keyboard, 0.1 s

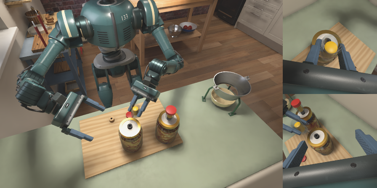R -165 456 268, 80 59 -13, -17 0 -99, 108. L -34 526 359, -47 60 -65, -81 -1 58, 37. Base. Camera 1567, -1 76 65, 100 1 0

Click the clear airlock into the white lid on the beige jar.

L> a6 f1 s8 x19
